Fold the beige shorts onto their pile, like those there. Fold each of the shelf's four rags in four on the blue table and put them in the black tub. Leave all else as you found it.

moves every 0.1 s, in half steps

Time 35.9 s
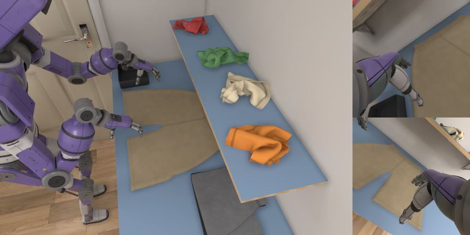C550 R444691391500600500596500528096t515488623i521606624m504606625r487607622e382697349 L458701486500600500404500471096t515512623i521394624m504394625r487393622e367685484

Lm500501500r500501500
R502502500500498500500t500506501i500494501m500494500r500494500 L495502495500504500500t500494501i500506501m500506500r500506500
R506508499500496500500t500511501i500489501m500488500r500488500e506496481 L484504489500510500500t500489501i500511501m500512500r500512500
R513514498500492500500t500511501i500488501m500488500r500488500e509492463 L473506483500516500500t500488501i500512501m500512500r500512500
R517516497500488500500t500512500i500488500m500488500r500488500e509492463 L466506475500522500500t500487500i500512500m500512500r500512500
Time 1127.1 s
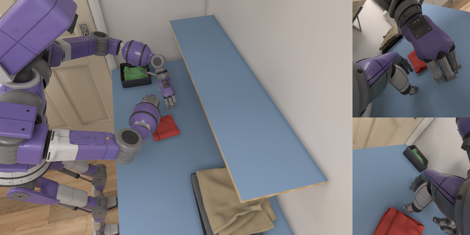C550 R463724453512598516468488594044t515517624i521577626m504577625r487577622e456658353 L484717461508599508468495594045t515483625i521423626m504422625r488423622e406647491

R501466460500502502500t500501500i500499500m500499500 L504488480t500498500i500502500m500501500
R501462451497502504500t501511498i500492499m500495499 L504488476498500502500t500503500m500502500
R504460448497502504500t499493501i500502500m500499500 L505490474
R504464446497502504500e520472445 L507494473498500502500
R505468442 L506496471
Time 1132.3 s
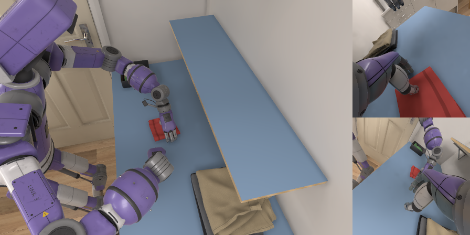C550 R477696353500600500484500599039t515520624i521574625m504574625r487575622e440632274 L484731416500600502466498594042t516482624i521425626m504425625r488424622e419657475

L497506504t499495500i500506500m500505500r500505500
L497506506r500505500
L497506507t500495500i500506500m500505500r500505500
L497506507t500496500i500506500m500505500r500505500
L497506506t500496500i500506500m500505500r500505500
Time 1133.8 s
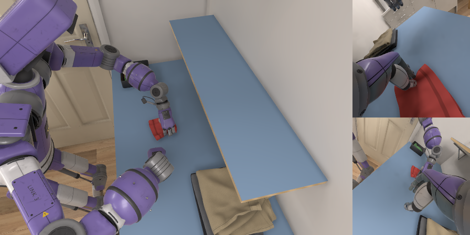C550 R477696353500600500484500599039t515520624i521574625m504574625r487575622e440632274 L482731421500600502466498594003t516466624i521449626m504446626r488448622e417657477

L497506504t499495500m500506499r500506500
L497506504t499498500i499501500m500507499
Lt500492498i499506498m501504498
Lt501485495i498511496m501505497
Lt502480493i498514495m501507496
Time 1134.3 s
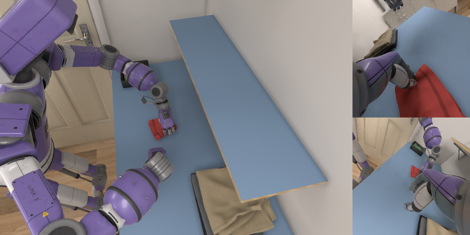C550 R477696353500600500484500599039t515520624i521574625m504574625r487575622e440632274 L482730421500600502466498594000t515464625i520450626m504449626r488453622e417657477

hold
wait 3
L497502504
L499496504
L500488502e503488507
L500482502e502484509
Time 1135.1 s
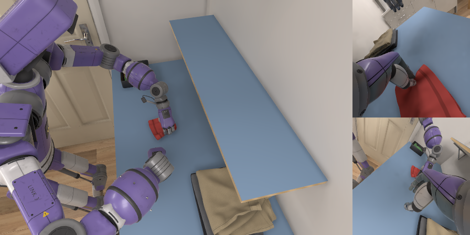C550 R478696354500600500484500599039t515520624i521574625m504574625r487575622e440632274 L482729421500600502466498594000t515464625i519449626m504450626r488453622e417655478

L500478502
L500476502
L499476504t502481493
L499476504
L499476504
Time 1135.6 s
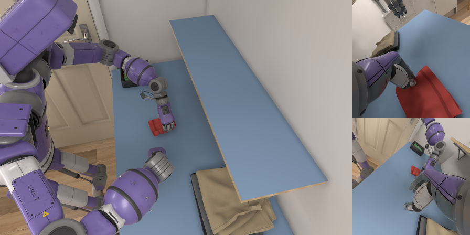C550 R478696353500600500484500599039t515520624i521574625m504574625r487575622e440632274 L482723422500600502466498594000t514464625i519449626m504450626r488453622e417652481

L497476504
L497476506
L497478507
L497476507
L496476509
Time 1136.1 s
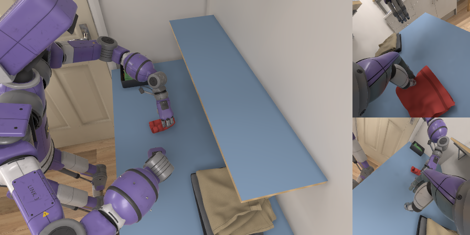C550 R478696353500600500484500599039t515520624i521574625m504574625r487575622e440632274 L481716424500600502466498594000t514464625i519449626m504450626r488453622e415649483

L496478509
L496478509
L496480509
L496482509
L497486507
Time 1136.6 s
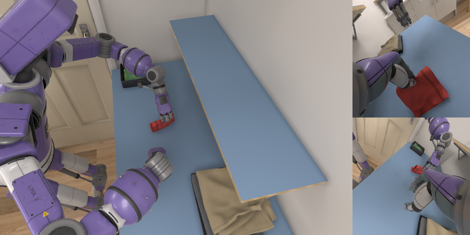C550 R478696353500600500484500599039t515520624i521574625m504574625r487575622e440632274 L480710426500600502466498594000t514464625i519449626m504450626r488453622e413646486

L497490506
hold
L500498502
hold
hold
hold
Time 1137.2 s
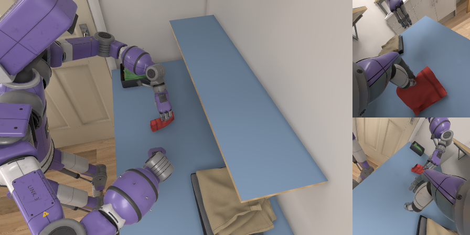C550 R478696353500600500484500599039t515520624i521574625m504574625r487575622e440632274 L480709427500600502466498594000t514464625i519449626m504450626r488453622e413646487

L500490502500498500500
L499478504e499484508
L499468506500496500500e496478511
L497460507e493478513
L494452511500494500500
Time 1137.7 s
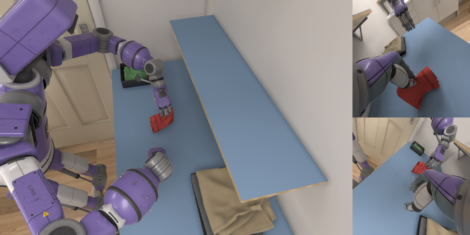C550 R478696353500600500484500599039t515520624i521574625m504574625r487575622e440632274 L479701429500600502463498593000t514464625i519449626m504450626r488453622e412642489

L492448513500494502500
L490452519500494502500
L488456522498492500500
L483464527498486500500
L477474534500482500500
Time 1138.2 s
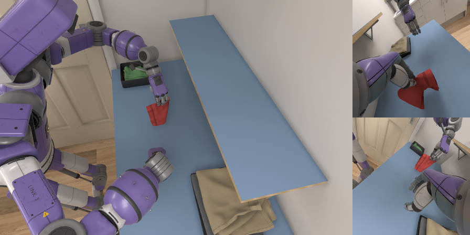C550 R478696353500600500484500599039t515520624i521574625m504574625r487575622e440632274 L475689435500600501454499589000t514464625i519449626m504450626r488453622e406636495

L472480540500480500500
L468484539500480500500
L466488538500482500500
L466490540500484500500
L464490540500484502500
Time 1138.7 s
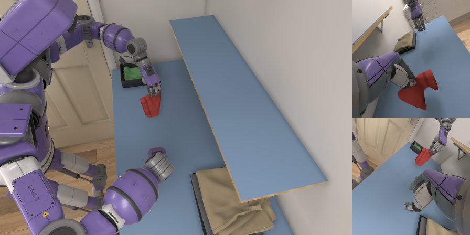C550 R478696353500600500484500599039t515520624i521574625m504574625r487575622e440632274 L467686446500600501439499579000t514464625i519449626m504450626r488453622e392632501

L467492537500486502500e448480517
L480494523500492500500
L493498507
hold
hold
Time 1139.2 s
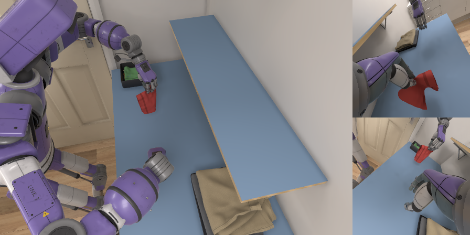C550 R478697353500600500484500599039t515520624i521574625m504574625r487575622e440632274 L463685449500600501435499576000t514464625i519449626m504450626r488453622e384629504

hold
hold
hold
hold
hold
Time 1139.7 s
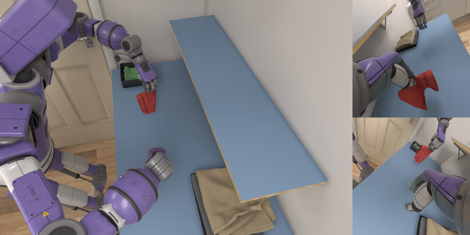C550 R478696353500600500484500599039t515520624i521574625m504574625r487575622e440632274 L463685450499600501435499576000t514464625i519449626m504450626r488453622e385629504

hold
hold
hold
hold
hold
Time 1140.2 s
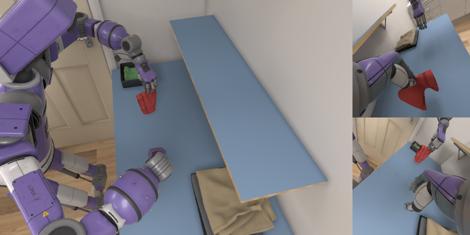C550 R478696353500600500484500599039t515520624i521574625m504574625r487575622e440632274 L463685449499600501435499576000t514464625i519449626m504450626r488453622e385629504

hold
hold
hold
hold
hold
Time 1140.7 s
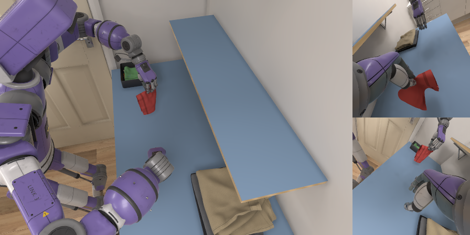C550 R478696353500600500484500599039t515520624i521574625m504574625r487575622e440632274 L463685449499600501435499576000t514464625i519449626m504450626r488453622e385629504

hold
hold
hold
hold
hold
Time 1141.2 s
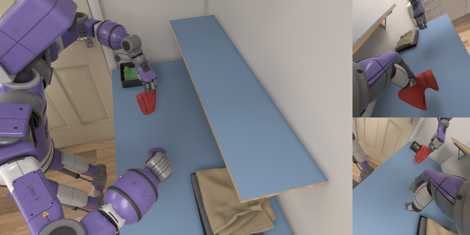C550 R478696353500600500484500599039t515520624i521574625m504574625r487575622e440632274 L463685449499600501435499576000t514464625i519449626m504450626r488453622e385629504

hold
hold
hold
hold
hold
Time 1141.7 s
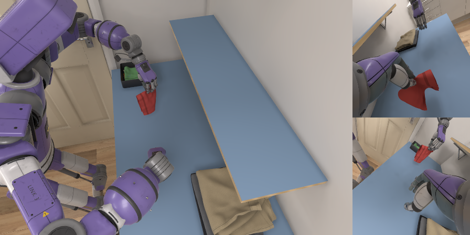C550 R478696353500600500484500599039t515520624i521574625m504574625r487575622e440632274 L463685450499600501435499576000t514464625i519449626m504450626r488453622e385629504

hold
hold
hold
hold
hold
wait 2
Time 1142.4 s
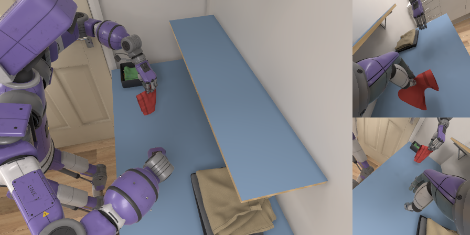C550 R478696353500600500484500599039t515520624i521574625m504574625r487575622e440632274 L463685449499600501435499576000t514464625i519449626m504450626r488453622e385629504

L495498507500496500500
L485498515500494500500
L477496524498490500500
L472494529498488500500
L467494535500488500500
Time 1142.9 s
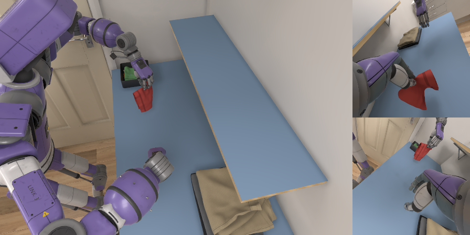C550 R478696354500600500484500599039t515520624i521574625m504574625r487575622e440632274 L457684455500600500429499571000t514464625i519449626m504450626r488453622e377628505

L465496536500488500500
L462496538500486500500
L462496538500486500500
L464496538500486500500
L464496540500486500500
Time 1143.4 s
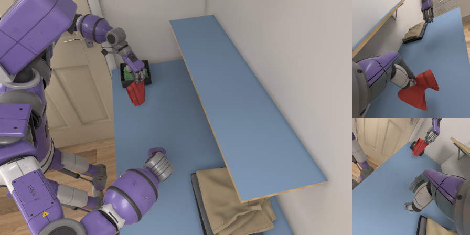C550 R478696353500600500484500599039t515520624i521574625m504574625r487575622e440632274 L447683466500600501421500561000t514464625i519449626m504450626r488453622e362623506

L464496540500486500500
L465498536500486502500
L465500536500486500500
L462500538500486500500
L462500540500484500500
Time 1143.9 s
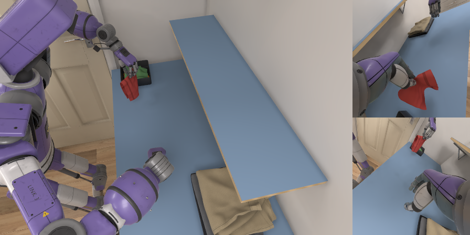C550 R478696353500600500484500599039t515520624i521574625m504574625r487575622e440632274 L437682476500600500413500549000t514464625i519449626m504450626r488453622e348618503

L462500538500482500500e450486485
L463500536500484500500
L465500536500484500500
L462502538500484502500
L462500538500484500500
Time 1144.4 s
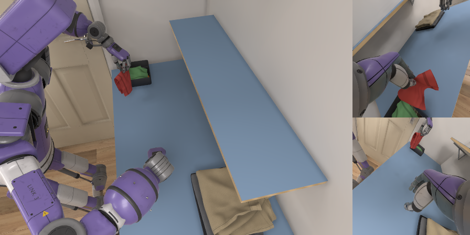C550 R478697353500600500484500599039t515520624i521574625m504574625r487575622e440632274 L427682487500600500406500535000t514464625i519449626m504450626r488453622e336614498

L460500537500482500500
L461500535500482500500
L463500536500484500500
L462500538500482500500
L464502538500482500500
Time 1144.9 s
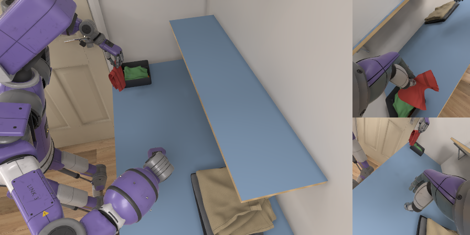C550 R478696353500600500484500599039t515520624i521574625m504574625r487575622e440631274 L417682497500600500402500519000t514464625i519449626m504450626r488453622e326610492

L462502540500482502500
L464500538500484502500
L464500538502484500500
L464502538502482500500
L466502540500482500500
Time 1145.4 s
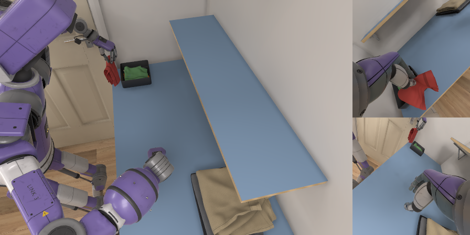C550 R478696353500600500484500599039t515520624i521574625m504574625r487575622e440631274 L407683507500600500400500502000t514464624i519449626m504450626r488453622e319607487

L468502541500482500500e485506485
L468504541500482500500
L470512541500482500500
L475520538500484500500
L479526535500488500500
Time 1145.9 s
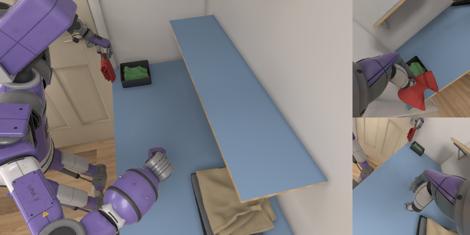C550 R478696353500600500484500599039t515520624i521574625m504574625r487575622e440632274 L399686518500600500401500486000t514464624i519449626m504450626r488453622e316608484

L482526531502490500500
L483522525502490500500
L489514516
L494508509500496500500
hold
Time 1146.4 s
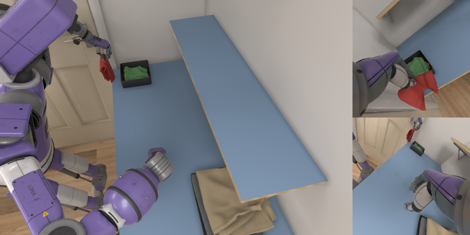C550 R478696353500600500484500599039t515520624i521574625m504574625r487575622e440632274 L396690523500600500402500480000t514464624i519449626m504450626r488453622e316610485

hold
hold
hold
hold
hold
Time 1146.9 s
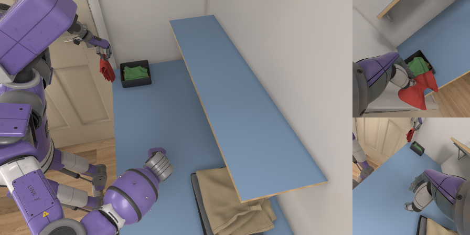C550 R478696353500600500484500599039t515520624i521574625m504574625r487575622e440632274 L396690523500600500402500480000t514464624i519449626m504450626r488453622e316610485

hold
hold
hold
hold
hold
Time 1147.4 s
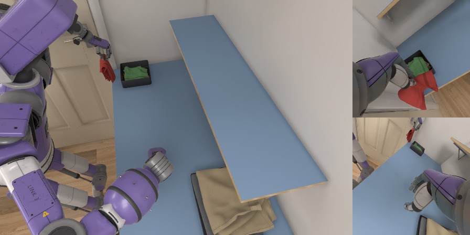C550 R478696353500600500484500599039t515520624i521574625m504574625r487575622e440632274 L396690523500600500402500480000t514464624i519449626m504450626r488453622e316610485

hold
hold
hold
hold
hold
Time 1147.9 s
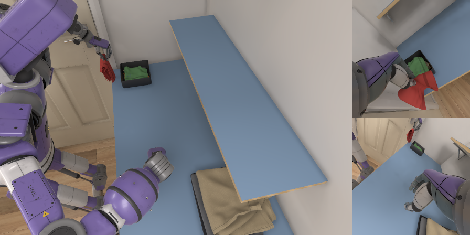C550 R478696353500600500484500599039t515520624i521574625m504574625r487575622e440632274 L396690523500600500402500480000t514464624i519449626m504450626r488453622e316610485

hold
hold
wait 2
L500506502
L499512504
L499516504
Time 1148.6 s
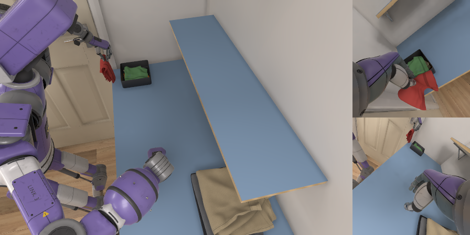C550 R478696353500600500484500599039t515520624i521574625m504574625r487575622e440632274 L396692524500600500402500480000t514464624i519449626m504450626r488453622e316610485

L501520506
L503524507
L505528507500498500500
L507528507
L509524506500498500500
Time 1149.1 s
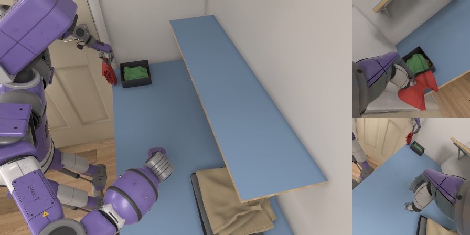C550 R478696353500600500484500599039t515520624i521574625m504574625r487575622e440632274 L397699526500600500402500479000t514464624i519449626m504450626r488453622e319613488

L513520507
L521518506
L523514506500500498500
L526512505
L526508505
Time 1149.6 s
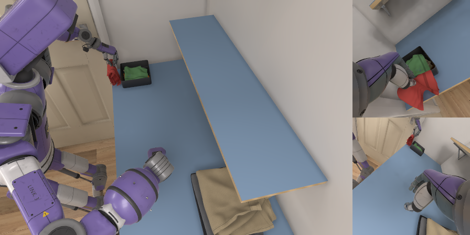C550 R478696353500600500484500599039t515520624i521574625m504574625r487575622e440632274 L403703527501600500402501479000t514464624i519449626m504450626r488453622e325615492

L525508507
L527510507502500498500
L527510507
L525510507500500498500
L525510507
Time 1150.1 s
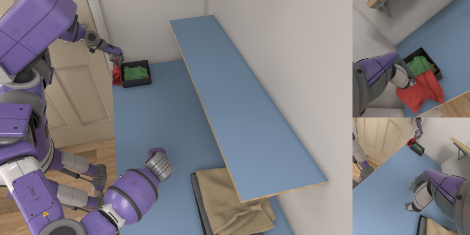C550 R478696353500600500484500599039t515520624i521574625m504574625r487575622e440632274 L410706529502600501402502479000t514464624i519449626m504450626r488453622e331617496

L525510507500500498500
L526510505500500498500
L526510505
L525510507501500496500
L525510507
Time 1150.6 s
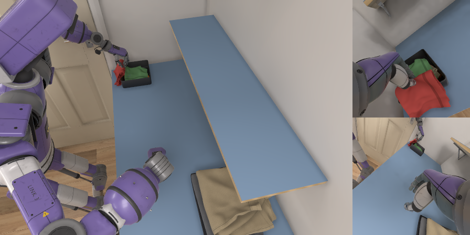C550 R478696353500600500484500599039t515520624i521574625m504574625r487575622e440632274 L418709531505600501402505479000t514464624i519449626m504450626r488453622e337619499

L525510507
L526512505502500498500
L523512506
L523512506500498498500
L525512507
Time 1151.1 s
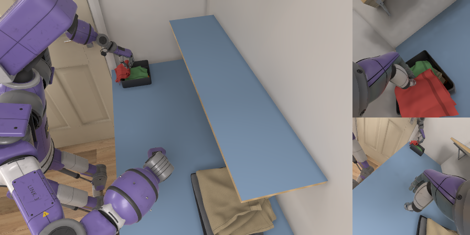C550 R478696353500600500484500599039t515520624i521574625m504574625r487575622e440632274 L424712532506600501403506478000t514464624i519449626m504450626r488453622e344621502

L523514506500500498500
L519512506
L515508505503500496500
L511508504
L506504501
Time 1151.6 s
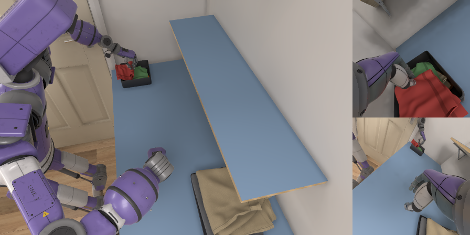C550 R478696353500600500484500599039t515520624i521574625m504574625r487575622e440632274 L429715534508600502403508479000t514464624i519449626m504450626r488453622e349623503

hold
hold
L500500500
hold
L500500500498500500500
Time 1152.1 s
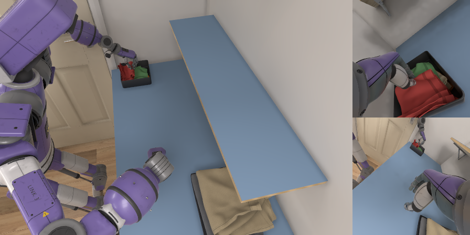C550 R478696353500600500484500599039t515520624i521574625m504574625r487575622e440632274 L429715534508600502403508479000t514464624i519449626m504450626r488453622e349623503

hold
hold
hold
L504502501
L508504501
L510506502
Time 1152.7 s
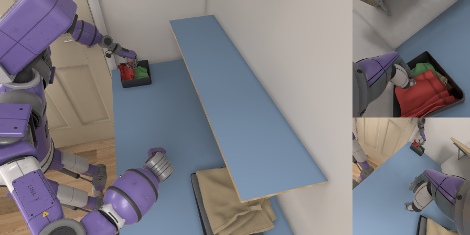C550 R478696353500600500484500599039t515520624i521574625m504574625r487575622e440632274 L430715534508600502403508479000t514464624i519449626m504450626r488453622e350624504

L512508502
L516510503500500498500
L517508505
L517506505502500498500
L518506503
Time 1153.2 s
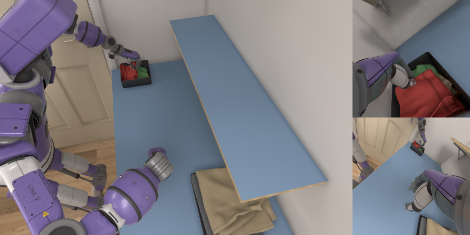C550 R478696354500600500484500599039t515520624i521574625m504574625r487575622e440632274 L434717535509600502403509479000t514464624i519449626m504450626r488453622e355625504

L518506503
L520504504
L517504505500500498500
L517504505
L518504503
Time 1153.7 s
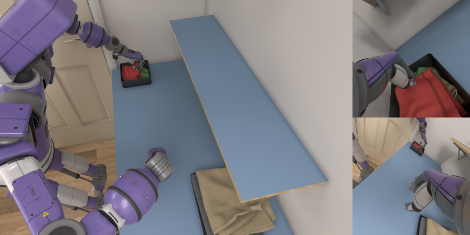C550 R478696353500600500484500599039t515520624i521574625m504574625r487575622e440632274 L439718536510599502403510479000t514464624i519449626m504450626r488453622e360626505

L518502503
L514500503
L509500504
hold
hold
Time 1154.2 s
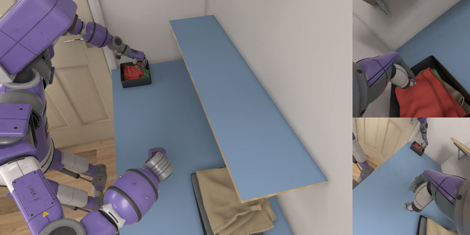C550 R478696353500600500484500599039t515520624i521574625m504574625r487575622e440632274 L442719536510599503403510479000t514464624i519449626m504450626r488453622e363627505

hold
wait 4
L502498500t502485494i501510496m500503497r500498500
L502496500t501495498i502498500m500495499r500492500
L502496500t501505500i502490500m500487500r500488500
L502498500t500508500i501486500m500487500r500486500
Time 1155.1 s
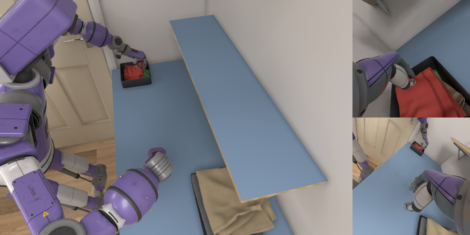C550 R478696353500600500484500599039t515520624i521574625m504574625r487575622e440632274 L443718537510599503403510479007t515464624i521444626m504442625r488444622e363626505

L504498501t500510501i501487499m500490500r500489500
L502496500t500505500i500494500m500496500
Lt500501500i500499500
L500498500
L500498500i500501500
